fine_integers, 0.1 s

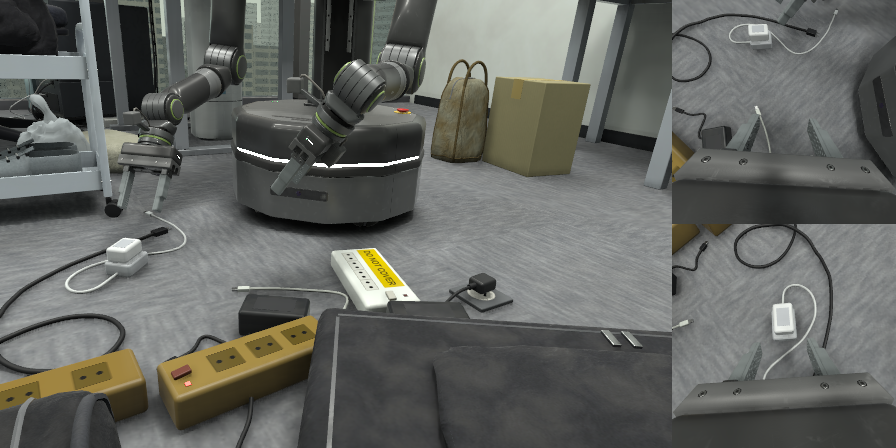R 482 -256 112, 58 6 -82, 10 -99 0, 62. L 485 53 197, -5 -57 -82, -100 9 0, 66. Camera 1262 321 433, -91 -21 -36, -24 97 5
48230,-25643,11213,-29625,-1508,-9427,6195,48522,5307,19730,17802,-19468,5641,6596

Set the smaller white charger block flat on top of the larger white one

47380,-25752,12445,-29605,-1517,-9445,6195,48540,5318,19722,17807,-19472,5638,6596
